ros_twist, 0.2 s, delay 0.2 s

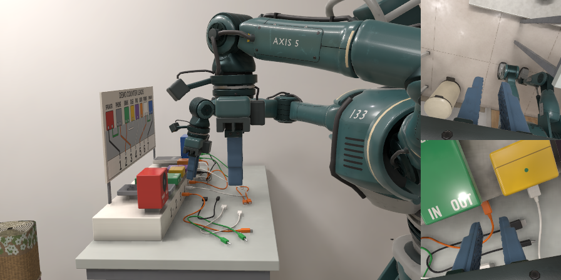R 529 -341 93, 18 -2 -98, -14 -99 0, 23. L 364 330 242, 0 0 -100, 0 -100 0, 22. Base. Camera 336 993 392, 10 -99 -14, -100 -9 -3

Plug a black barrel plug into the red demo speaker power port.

right_twist: {linear: {x: -0.077, y: -0.034, z: 0.003}, angular: {x: 0.05, y: 0.11, z: -1.33}}
right_gripper: {position: 0.023}
left_twist: {linear: {x: 0.000, y: 0.000, z: 0.000}, angular: {x: 0.00, y: 0.00, z: 0.00}}
left_gripper: {position: 0.022}
cmd_vel: {linear: {x: 0.000, y: 0.000}, angular: {z: 0.00}}
